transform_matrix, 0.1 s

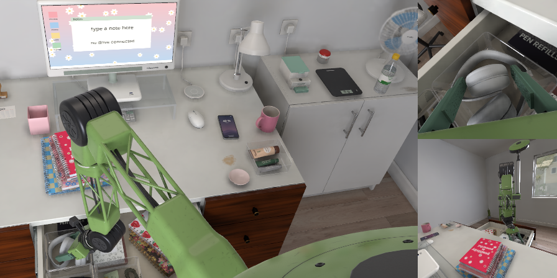R 818 151 698, 54 39 -74, 58 -81 -1, 84. Camera -92 406 2132, 53 -49 -69, -58 -81 12
matrix: 0.605 0.580 0.545 0.818 0.425 -0.814 0.395 0.151 0.673 -0.007 -0.740 0.698; gripper: 0.084

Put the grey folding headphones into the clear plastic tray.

matrix: 0.606 0.580 0.544 0.815 0.425 -0.814 0.395 0.149 0.672 -0.008 -0.740 0.702
